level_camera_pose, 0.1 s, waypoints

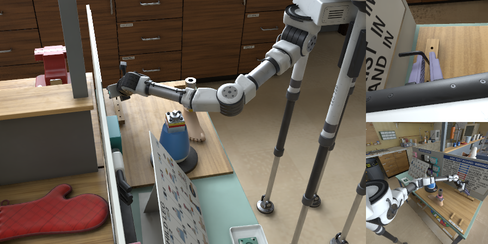R -245 998 1453, -38 65 66, 87 0 49, 11. Base. Camera 1865, 2 62 79, 100 -3 0
R439750613462565566587500549011 B500500500

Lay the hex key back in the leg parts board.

R439750613462565566587500550000
